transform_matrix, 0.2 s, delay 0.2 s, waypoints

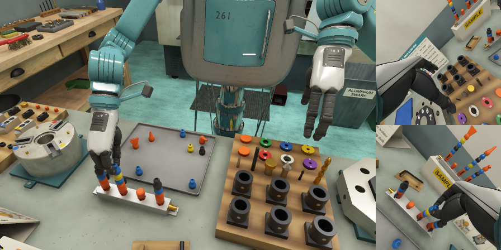R 569 -205 136, 1 0 -100, 99 13 1, 1, tips 15 35 124, 17 57 125, 7 44 63. L 416 193 248, 0 0 -100, -100 0 0, 96, tips 15 12 123, 21 -106 124, 4 -106 125. Base. Camera 844 65 533, -74 -23 -63, -28 96 -2
right matrix: -0.127 0.992 0.012 0.569 0.992 0.127 0.001 -0.205 0.000 0.012 -1.000 0.136; gripper: 0.001; thumb: 0.015 0.035 0.124; index: 0.017 0.057 0.125; middle: 0.007 0.044 0.063
left matrix: 0.001 -1.000 0.001 0.416 -1.000 -0.001 0.000 0.193 0.000 -0.001 -1.000 0.248; gripper: 0.096; thumb: 0.015 0.012 0.123; index: 0.021 -0.106 0.124; middle: 0.004 -0.106 0.125
base: 0.000 0.000 0.000

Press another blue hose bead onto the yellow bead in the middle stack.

right matrix: -0.112 0.994 0.001 0.565 0.994 0.112 -0.002 -0.208 -0.002 0.001 -1.000 0.113; gripper: 0.000; thumb: 0.016 0.042 0.122; index: 0.017 0.049 0.122; middle: 0.007 0.045 0.064
left matrix: 0.001 -1.000 0.000 0.417 -1.000 -0.001 0.000 0.193 0.000 0.000 -1.000 0.248
base: -0.001 0.000 0.000
